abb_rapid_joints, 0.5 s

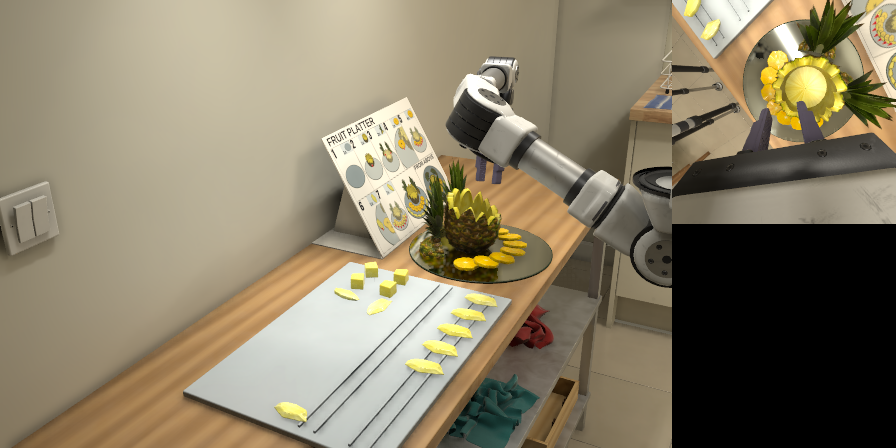R joints -4 117 94 86 64 103 -148, 648 -306 180, -2 26 -97, 92 -36 -11, 36. Torso joints 608. Base. Camera 128 1129 718, 50 -78 -39, -85 -52 -4
MoveAbsJ [-4.0,117.1,94.0,86.1,64.0,103.1,-148.3], vmax, fine, tool0;
g_MoveTo 36.0;
Set_torso [608.0];
Set_base [0.0,0.0,0.0];

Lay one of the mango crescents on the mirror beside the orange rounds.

MoveAbsJ [-27.3,113.2,84.4,102.7,72.3,98.0,-113.4], vmax, fine, tool0;
Set_base [-0.1,0.1,0.0];
